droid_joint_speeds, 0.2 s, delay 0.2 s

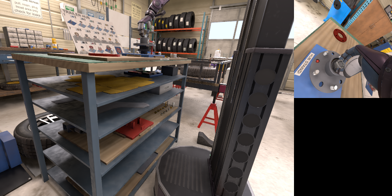R joints 101 53 -140 108 107 -14 -31, 440 -170 1000, 0 -1 -100, 45 89 -1, 21, tips 12 22 104, 20 57 105, 5 55 105, -8 34 48, -18 35 43. Torso joints 827. Base. Camera 131 707 891, 28 -91 -30, -95 -31 5

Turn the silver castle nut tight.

[-0.55, 0.38, 0.86, 0.19, -1.48, -0.65, 1.47, 0.92, 0.001, 0.008, -0.004, 0.000, 0.000, 0.000, 0.000, 0.000, 0.000, 0.000, 0.004, -0.006, 0.000, 0.000, 0.000, -0.003, 0.000, 0.000, 0.00]
